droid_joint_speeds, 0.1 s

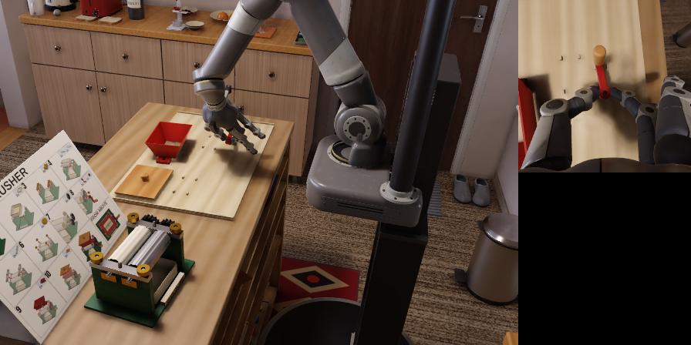R joints 3 26 -7 123 -55 45 -159, 478 -202 71, -6 -48 -88, -99 10 2, 14, tips 0 -20 174, 30 106 171, 0 18 177, -30 98 175. Torso joints 798. Base. Camera 36 1229 877, 19 -82 -53, -97 -25 4

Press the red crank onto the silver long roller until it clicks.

[-0.01, -0.31, 0.05, 0.05, 0.50, 0.11, 0.69, 1.00, 0.000, 0.000, 0.000, 0.000, 0.000, 0.000, 0.000, 0.000, 0.000, 0.000, 0.000, 0.000, 0.000, 0.000, 0.000, 0.00]
